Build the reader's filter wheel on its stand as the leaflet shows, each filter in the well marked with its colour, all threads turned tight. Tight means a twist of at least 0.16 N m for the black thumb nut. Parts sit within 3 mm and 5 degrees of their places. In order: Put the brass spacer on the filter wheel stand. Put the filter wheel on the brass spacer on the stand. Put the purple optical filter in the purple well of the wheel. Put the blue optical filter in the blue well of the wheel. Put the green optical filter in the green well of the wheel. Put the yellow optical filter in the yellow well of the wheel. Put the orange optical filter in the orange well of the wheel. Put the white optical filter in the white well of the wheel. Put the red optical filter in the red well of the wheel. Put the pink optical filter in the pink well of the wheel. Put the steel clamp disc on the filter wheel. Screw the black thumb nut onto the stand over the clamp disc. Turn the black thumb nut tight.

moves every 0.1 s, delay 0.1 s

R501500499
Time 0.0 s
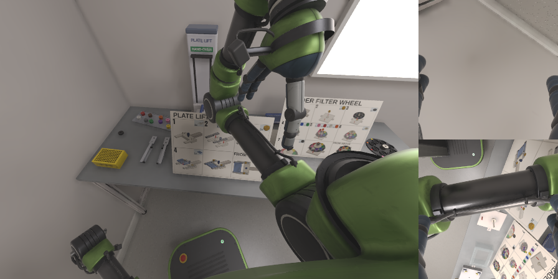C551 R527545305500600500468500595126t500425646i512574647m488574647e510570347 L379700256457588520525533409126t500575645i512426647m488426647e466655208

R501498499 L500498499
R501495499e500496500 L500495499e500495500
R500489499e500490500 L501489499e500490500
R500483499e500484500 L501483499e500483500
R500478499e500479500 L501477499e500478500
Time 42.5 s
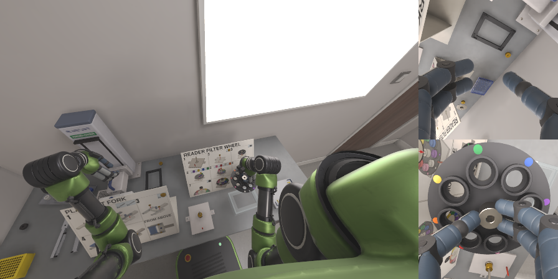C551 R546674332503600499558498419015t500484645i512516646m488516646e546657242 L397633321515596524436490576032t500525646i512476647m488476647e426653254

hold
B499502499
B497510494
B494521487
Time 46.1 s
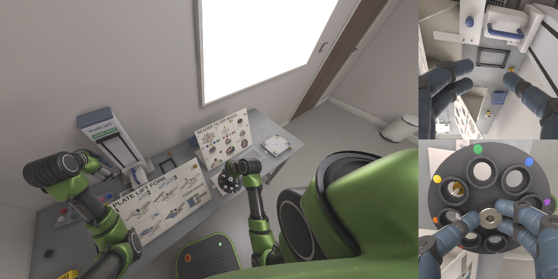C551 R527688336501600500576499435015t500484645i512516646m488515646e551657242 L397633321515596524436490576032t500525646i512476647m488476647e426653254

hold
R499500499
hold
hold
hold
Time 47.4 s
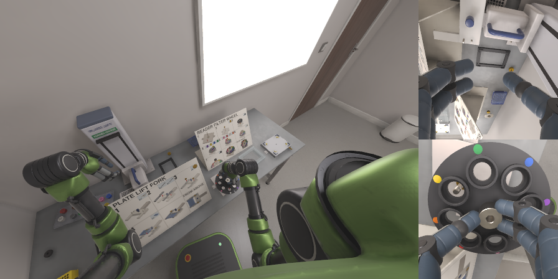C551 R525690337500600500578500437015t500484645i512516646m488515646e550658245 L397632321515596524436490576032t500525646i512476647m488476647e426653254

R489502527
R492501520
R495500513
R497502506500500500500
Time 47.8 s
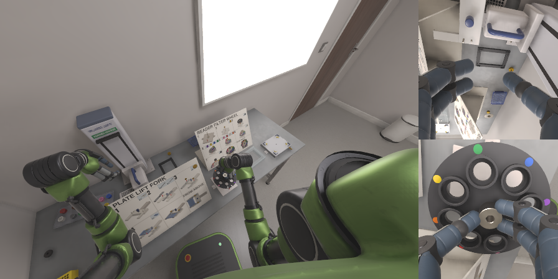C551 R522691345501600499578499438015t500484645i512516646m488515646e550659253 L397633321515596524436491576032t500525646i512476647m488476647e426653253

R499504502
R500507500
R500509500
R500507499
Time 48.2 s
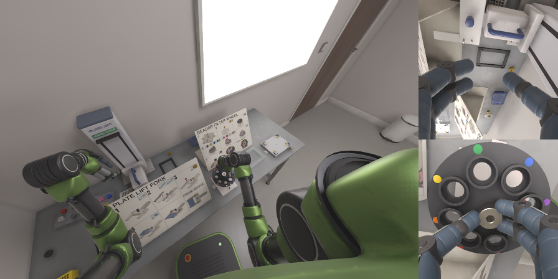C551 R521693347501600499578499438015t500484645i512516646m488515646e550659254 L397632321515596524436490576032t500525646i512476647m488476647e426653254

hold
hold
hold
R501508499
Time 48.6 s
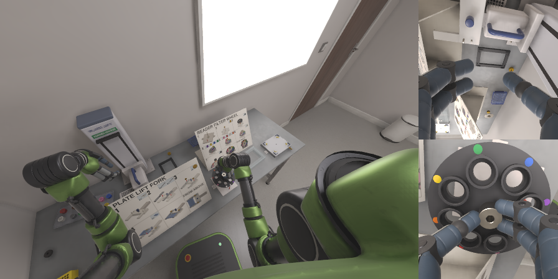C551 R521695347501600499578499438015t500484645i512516646m488515646e550659253 L397633321515596524436490576032t500525646i512476647m488476647e426653254

R501516499
R501524499
R500525498
R500520498
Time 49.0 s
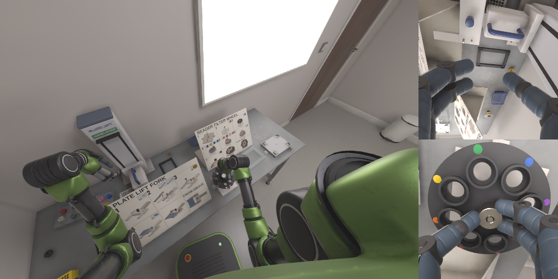C551 R521701347501600499578498438015t500484645i512516646m488515646e550658252 L397633321515596524436490576032t500525646i512476647m488476647e426653254

R500514499
R501508499
R501505499
R501503499
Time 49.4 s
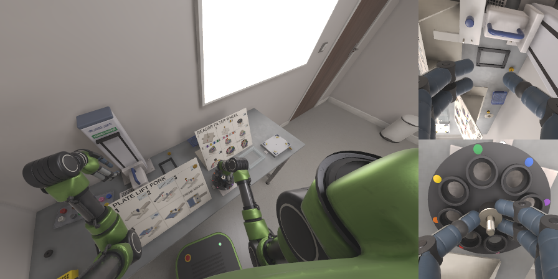C551 R521705347501600499578499438015t500484645i512516646m488515646e550658251 L397633321515596524436490576032t500525646i512476647m488476647e426653254

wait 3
Rt500508497i500493497m500492497
Rt500503499i500498499m500497499
Rt500499500i500501500m500501500
Rt500498500i500502500m500502500
Rt500497500i500503500m500503500
Rt500496500i500504500m500504500
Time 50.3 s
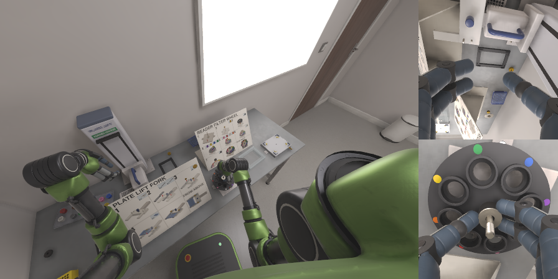C551 R521705347501600499578499438019t500481645i512518646m488517646e550658251 L397633321515596524436490576032t500525646i512476647m488476647e426653254

R500500499t500496500i500505500m500505500
Rt500497500
Rt500498500
hold
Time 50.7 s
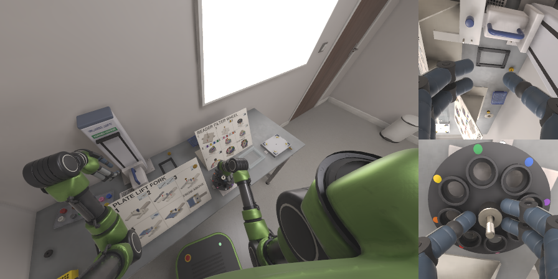C551 R521705347501600499578499438029t500477645i512523646m488523646e550658251 L397633321515596524436490576032t500525646i512476647m488476647e426653254

hold
Rt500498500
hold
Rt500498501
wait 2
R500486500 L494504496502486499500
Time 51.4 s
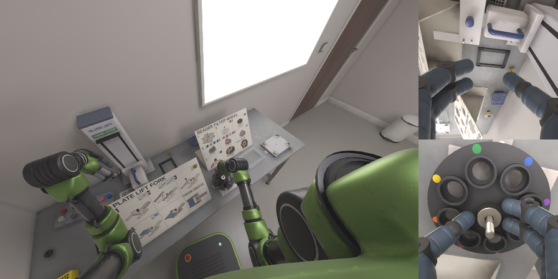C551 R521705347501600499578499438029t500476645i512523646m488522646e550658251 L397633321515596524436490576032t500525646i512476647m488476647e426653254

R502473499 L486508494503472498500
R512462498500502500500 L479512491505460497500
R525460495501505501500t500501500 L475512489507456497500
R545469491501511501500 L473512488508455496500
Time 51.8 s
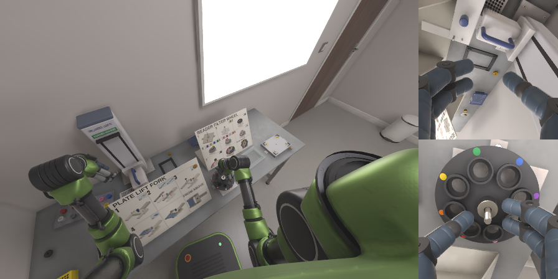C551 R524696346501600499577499437030t500475646i512523646m488523646e550658252 L392636319508594532414490550032t500525646i512476647m488476647e429654249

R563480488501516501500 L471512488509455495500
R574489486500521502500 L469513488510455494500
R579494485500524503500 L467513488512455493500
R579496485501525504500 L465514488513456492500
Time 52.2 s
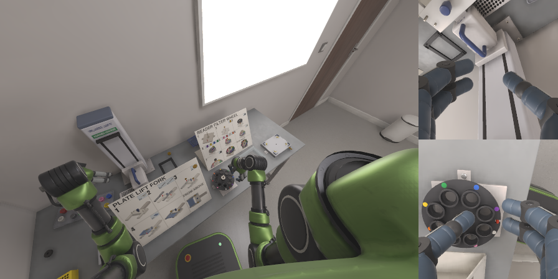C551 R545691343498600500563502423029t500476646i512523646m488523646e546658246 L382640316495590543400494502032t500525646i512476647m488476647e432656244

R577498485501525505500 L463514487514457492500
R569499486502522506500 L461515486515458491500
R558500488502519507500 L460516486517458490500
R539500491 L458517486518458489500
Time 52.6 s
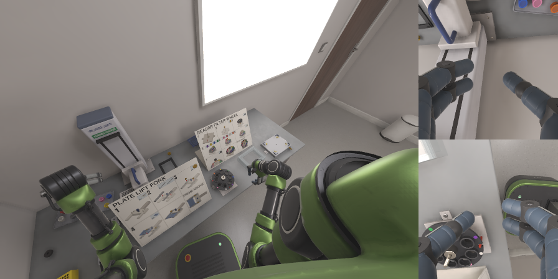C551 R567690339491600504542507409029t500476646i512523646m488523646e541657247 L369644312482583552410508457032t500525646i512476647m488476647e432657241

R522500495501507503500 L456518486519459488500
L454519486520460487500
L452520485520461486500
L450522485521461485500
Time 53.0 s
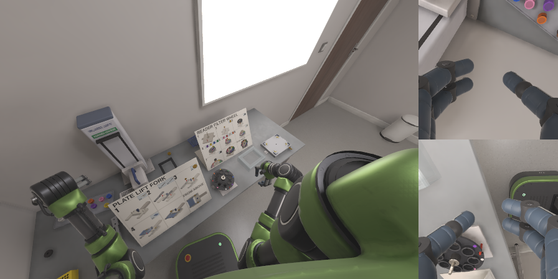C551 R572690338488599505536509407029t500476646i512523646m488523646e540658248 L355650308469575558439531427032t500525646i512476647m488476647e430657240

L449523485521462484500
L448524485521462483500
L448524486521463482500
L448525487521464480500
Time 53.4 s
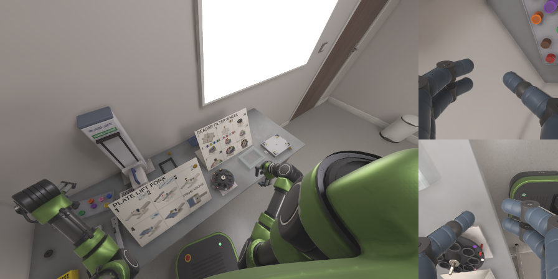C551 R572690338489599505536509407029t500476646i512523646m488523646e540658248 L338658304457568559480557420032t500525646i512476647m488476647e424655241

L448526487521464479500
L450527488520465477500
L452527489519465476500
L456528491517465474500
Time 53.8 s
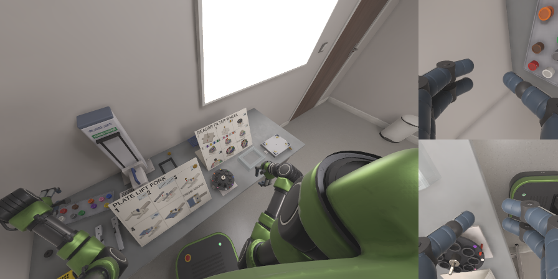C551 R572690338489599505536509407029t500476646i512523646m488523646e540658248 L322666301451566557524573436032t500525646i512476647m488476647e414652242

L459529493516465473500
L465531495515466473500
L473532497514466473500
L485532501513465473500
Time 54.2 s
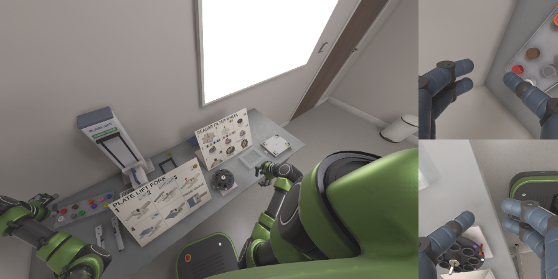C551 R572690338489599505536509407029t500476646i512523646m488523646e540658248 L310677299451572549565568466032t500525646i512476647m488476647e402647244

R501500499 L497531504512464472500
L510528506510464472500
L520524507509464473500
L525518508508463474500
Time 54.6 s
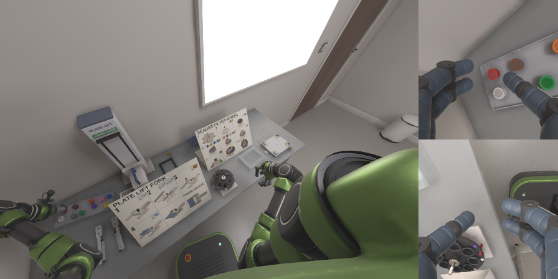C551 R572690338489599505536509407029t500476646i512523646m488523646e540658248 L310687301456580540588547504032t500525646i512476647m488476647e398645245

L528515509507463474500
L529513508505462474500
L529512508504461474500
L528511507502460475500
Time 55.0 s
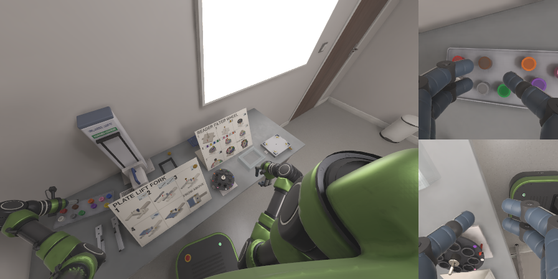C551 R572690338489599505536509407029t500476646i512523646m488523646e540658248 L319692303466589529588520543032t500525646i512476647m488476647e401646244

L527510507501460477500
L525511506500460478500
L524511505498459479500
L522512505497458480500
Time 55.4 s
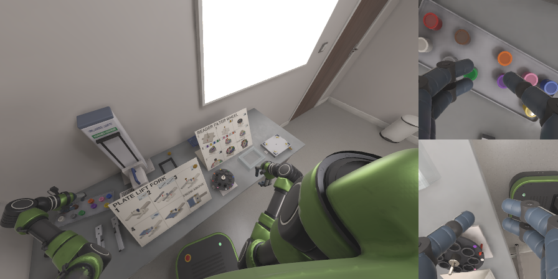C551 R572690338489599505536509407029t500476646i512523646m488523646e540658248 L327695305479596516563501577032t500525646i512476647m488476647e405648244

L519514504495458481500
L515516504493458482500
L511516503492460484500
L507512502494471489500
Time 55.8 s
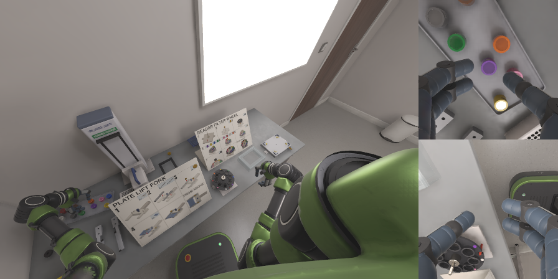C551 R572690338489599505536509407029t500476646i512523646m488523646e540658248 L332701306495600503522498598032t500525646i512476647m488476647e407649246

L503507501497483494500
L502502500
hold
hold
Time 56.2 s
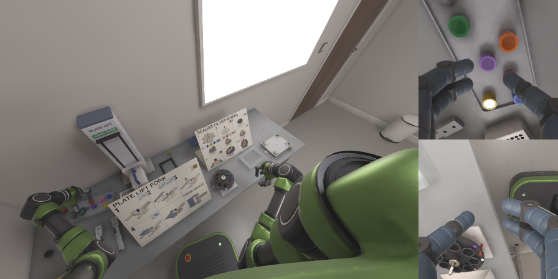C551 R572690338489599505536509407029t500476646i512523646m488523646e540658248 L333703307500600500507500600032t500525646i512476647m488476647e407649246

hold
L501506500500495500500
L502514501500491500500
L502522500499491500500
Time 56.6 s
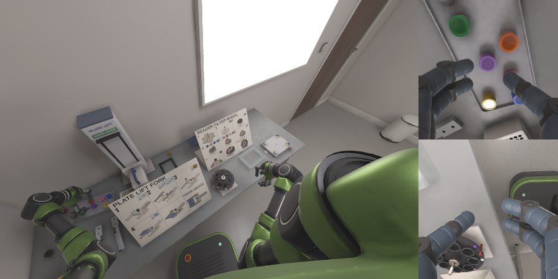C551 R572690338489599505536509407029t500476646i512523646m488523646e540658248 L333704307500600500503500600032t500525646i512476647m488476647e408649246

L502525500
L501523499500498501500
L501519499
hold
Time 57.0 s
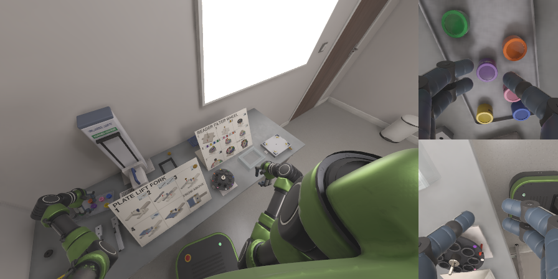C551 R572690338489599505536509407029t500476646i512523646m488523646e540658248 L334712307500600500499500600032t500525646i512476647m488476647e408649246

L501505499
hold
hold
hold
hold
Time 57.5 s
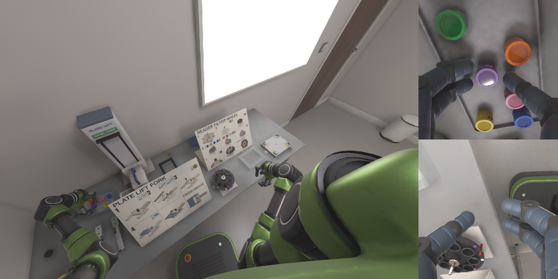C551 R572690338489599505536509407029t500476646i512523646m488523646e540658248 L334713307500600500499500600032t500525646i512476647m488476647e408649246

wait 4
L501499500t500494500i500505500m500505500
L501500500
Lt500494500i500505500m500505500
L501500500t500494500i500505500m500505500
Lt500494500i500505500m500505500
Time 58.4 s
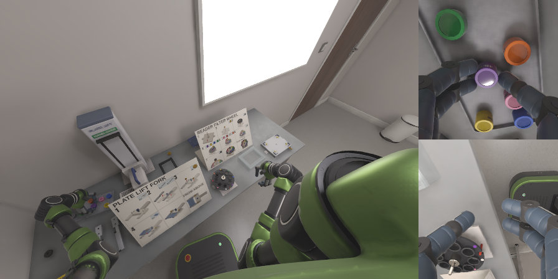C551 R572690338489599505536509407029t500476646i512523646m488523646e540658248 L334713307500600500499500600020t500518646i512481647m488482647e408649246

Lt500499500i500501500m500505500
L501500499t500497499i500502499m500501500
Lt500494497i500505498m500503498
Lt500490496i500507498m500505498
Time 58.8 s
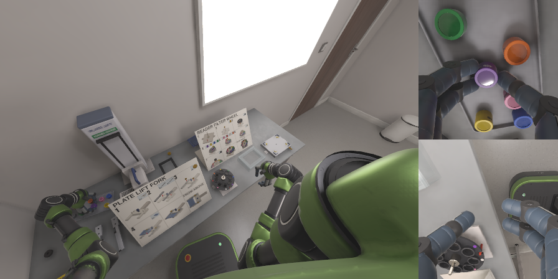C551 R572690338489599505536509407029t500476646i512523646m488523646e540658248 L334714307500600500499500600017t500517646i512482647m488483647e408649246

Lt500490496i500508497m500506497
Lm500506498
hold
L501492499
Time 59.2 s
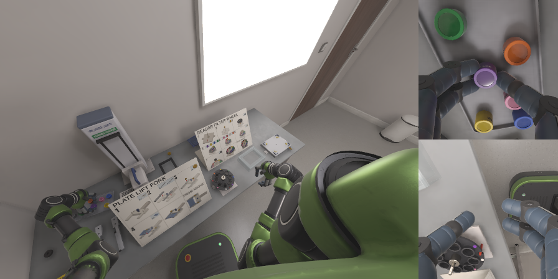C551 R572690338489599505536509407029t500476646i512523646m488523646e540658248 L334714307500600500499500600016t500516645i512482646m488484646e408649246

L501478499
L503460499503503498500
L506444499507508496500
L513433499511512494500
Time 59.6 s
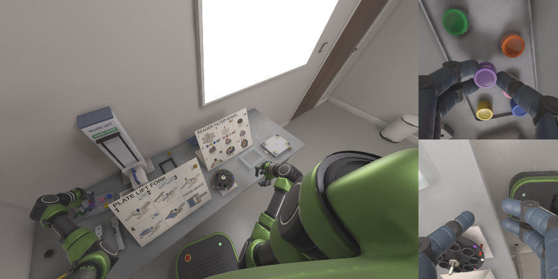C551 R572690338489599505536509407029t500476646i512523646m488523646e540658248 L334704307501600502501498600016t500516645i512482646m488484646e409650245

L522426500514515494500
L532425501514517494500
L542427502513517495500
L551432503512517496500
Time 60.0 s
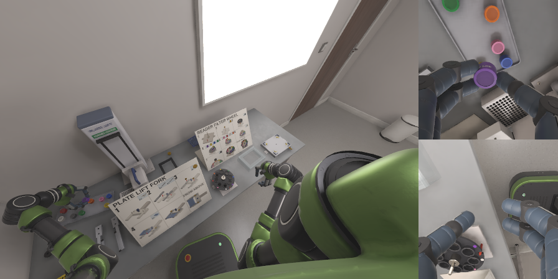C551 R572690338489599505536509407029t500476646i512523646m488523646e540658248 L343681308508598516517483597016t500516645i512482646m488484646e410650243

L558437505510517497500
L564442506509516498500
L567446508508516500500
L571451509507515500500
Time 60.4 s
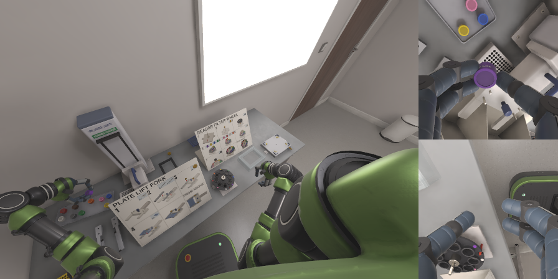C551 R572690338489599505536509407029t500476646i512523646m488523646e540658248 L361663310513596525533472590016t500516645i512482646m488484646e415653242

L574454511506515501500
L576458513504515502500
L577461514503514503500
L579465515502514503500
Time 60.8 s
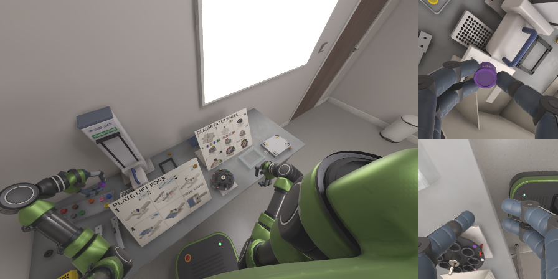C551 R572690338489599505536509407029t500476646i512523646m488523646e540658248 L384649314514595527548469582016t500516645i512482646m488484646e421654243

L580468516502513503500
L581472517501513504500
L582475518500513504500
L583478519499513505500
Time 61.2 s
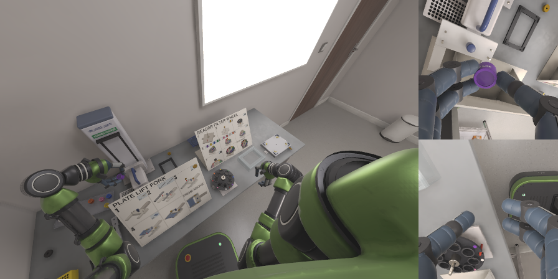C551 R572690338489599505536509407029t500476646i512523646m488523646e540658248 L409640320513596526560471575016t500516645i512482646m488484646e427655246

L583481519498513505500
L584485519498512505500
L584489519497512505500
L585493518497511505500
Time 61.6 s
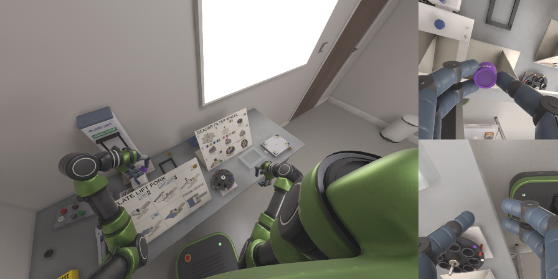C551 R572690338489599505536509407029t500476646i512523646m488523646e540658248 L434635326510597522571478567016t500516645i512482646m488484646e433654254

L585497517496511505500
L585501517496510505500
L585505516495510505500
L584510515495510505500
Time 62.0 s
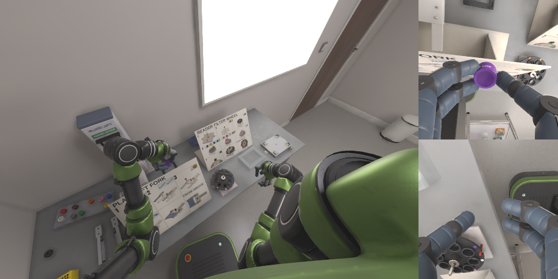C551 R572690338489599505536509407029t500476646i512523646m488523646e540658248 L461635332506599516579486559016t500516645i512482646m488484646e443652261

L584515513495510505500
L582520512495509504500
L581525511495509504500
L579530509495509503500
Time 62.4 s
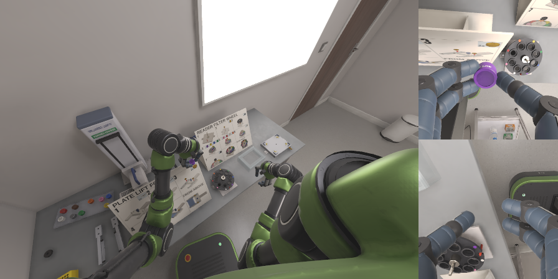C551 R572690338489599505536509407029t500476646i512523646m488523646e539658248 L487640336502600509586494551016t500516645i512482646m488484646e455649265

L577536508495509503500
L573542507496508503500
L569548506496508503500
L564555505497507502500
